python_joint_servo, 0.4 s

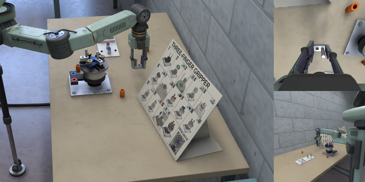R joints 38 99 -84 76 -83 98 -71, 825 6 87, 0 0 -100, -94 -34 0, 34. Torso joints 619. Base. Camera 923 -1683 1139, -5 81 -58, 100 8 3
arm.servo_j([0.664, 1.724, -1.458, 1.329, -1.449, 1.718, -1.237])
arm.gripper.move(0.034)
torso.move(0.619)
base.move(0.000, 0.000, 0.000)

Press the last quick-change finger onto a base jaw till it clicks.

arm.servo_j([0.711, 1.843, -1.396, 1.365, -1.335, 1.789, -1.526])
arm.gripper.move(0.026)
